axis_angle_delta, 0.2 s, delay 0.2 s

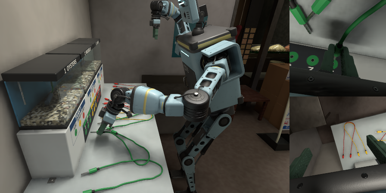R 295 -316 401, 0 0 -100, 0 100 0, 110. L 624 381 49, 49 1 -87, 0 100 1, 14. Base. Camera 479 1061 545, -8 -90 -42, -100 7 3

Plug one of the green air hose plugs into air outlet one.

right position: 0.0 0.0 0.0
left position: 0.3 0.0 -0.1; rotation: 0.04 -0.17 0.98 0.2; gripper: 0.0
base: 0.0 0.0 0.0
